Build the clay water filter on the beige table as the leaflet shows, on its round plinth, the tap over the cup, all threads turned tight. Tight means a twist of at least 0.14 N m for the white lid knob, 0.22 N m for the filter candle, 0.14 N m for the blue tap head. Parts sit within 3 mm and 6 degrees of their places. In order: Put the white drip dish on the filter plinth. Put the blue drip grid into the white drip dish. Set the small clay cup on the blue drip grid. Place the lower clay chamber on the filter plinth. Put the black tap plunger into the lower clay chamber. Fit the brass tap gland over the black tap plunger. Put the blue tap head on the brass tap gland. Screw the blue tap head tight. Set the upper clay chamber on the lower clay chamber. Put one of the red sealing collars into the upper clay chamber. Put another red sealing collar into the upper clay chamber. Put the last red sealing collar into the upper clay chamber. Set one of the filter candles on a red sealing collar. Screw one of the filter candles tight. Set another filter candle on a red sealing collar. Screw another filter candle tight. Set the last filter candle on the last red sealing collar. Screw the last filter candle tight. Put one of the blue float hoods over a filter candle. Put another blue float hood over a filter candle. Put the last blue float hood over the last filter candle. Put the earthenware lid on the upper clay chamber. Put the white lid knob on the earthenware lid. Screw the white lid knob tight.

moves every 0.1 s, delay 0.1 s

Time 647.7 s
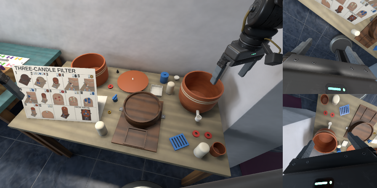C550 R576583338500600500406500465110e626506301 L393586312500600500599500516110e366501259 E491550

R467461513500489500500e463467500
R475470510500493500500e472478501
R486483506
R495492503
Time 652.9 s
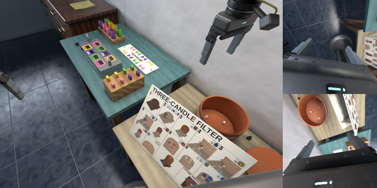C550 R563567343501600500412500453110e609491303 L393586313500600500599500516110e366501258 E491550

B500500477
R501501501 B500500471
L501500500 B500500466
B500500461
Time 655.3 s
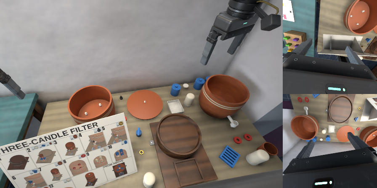C550 R563568343500600500412500453110e607491305 L393586313500600500599500516110e365501254 E491550

B500500422
B500500424
B500500427
B500500432
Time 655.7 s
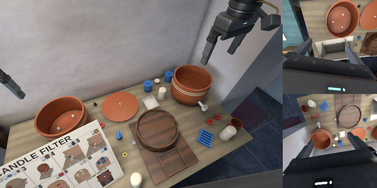C550 R563568343500600500412500453110e608491305 L393586313500600500599500516110e365501255 E491550

B500500435
L499500499 B500500439
B500500443
B500500448
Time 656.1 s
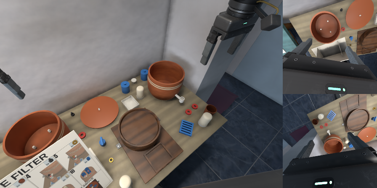C550 R563568343500600500412500453110e608491304 L393586313500600500599500516110e365501256 E491550

R499500500 B500500453
B500500459
L499500499 B500500464
R499499500 B500500469
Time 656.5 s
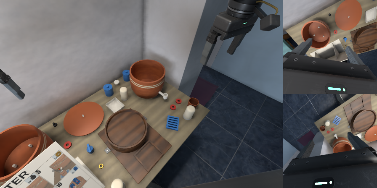C550 R563568343500600500412500453110e609491304 L393586313500600500599500516110e365501257 E491550

B500500475
B500500481
B500500487
R499500500 L499500499 B500500493
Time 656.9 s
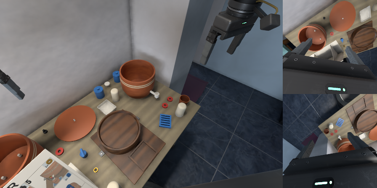C550 R563568343500600500412500453110e609491303 L393586313500600500599500516110e366501258 E491550

hold
hold
hold
L500500500
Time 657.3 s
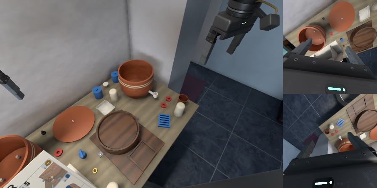C550 R563568343500600500412500453110e610491302 L393586312500600500599500516110e366501258 E491550

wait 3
R500501500 L500501500
R500506500e500506500 L500506500e500506500
R500514500e500514500 L500514500e500514500
R500522500e500522500 L500522500e500522500
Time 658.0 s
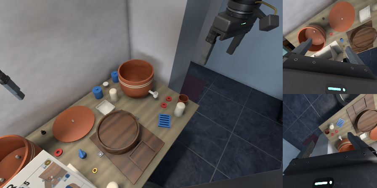C550 R563568343500600500412500453110e610490303 L393586313500600500599500516110e366500259 E491550

R500528500e501526501 L500528500e499526501
R500529500e501527502 L500529500e499526501
R500526500e501525501 L500526500e499524501
R500522500e500522500 L500522500e500522500
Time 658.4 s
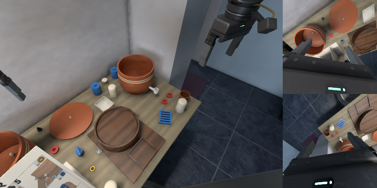C550 R563570343501600500412500453110e610490303 L393588312500600500599500516110e366501259 E491550

R500521499e500522500 L500521499e500522500
R500522499e500522500 L500522499e500522500
R500521500e500522500 L500521500e500522500
R500521500e500521499 L500521500e500521500
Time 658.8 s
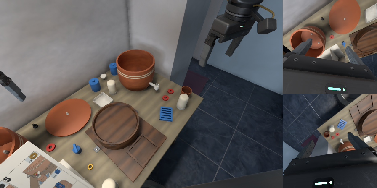C550 R563570343500600500412500453110e610491303 L393588312500600500599500516110e365501259 E491550

R500518500e499520499 L500518500e501520499
R500513500e498517497 L500513500e502517498
R500506500 L500506500
hold
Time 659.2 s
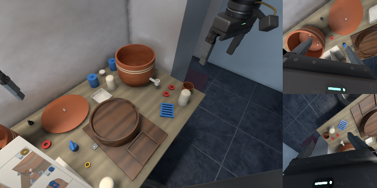C550 R563568343500600500412500453110e610490303 L393586312500600500599500516110e366500259 E491550

hold
hold
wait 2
R500498500 L500498500
R500492500e500492500 L500492500e500492500
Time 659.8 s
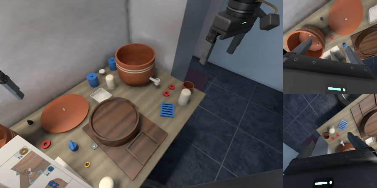C550 R563568343500600500412500453110e610491302 L393586312500600500599500516110e366501258 E491550

R500483500e500483500 L501483500e500484500
R500476499e500477499 L501476499e500477500
R500472499e500475498 L500473499e501475499
R500473500e499476499 L500473500e501475499
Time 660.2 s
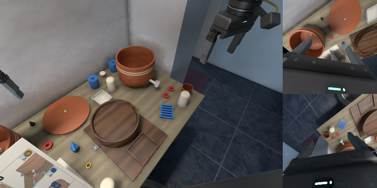C550 R563567343500600500412500453110e609490302 L393585312500600500599500516110e366501258 E491550

R500476500e500477500 L500476500e500477500
R500478500e500478500 L500478500e500478500
R501480500e501479500 L500480500e499479500
R501479500e500478500 L500479500e500478500
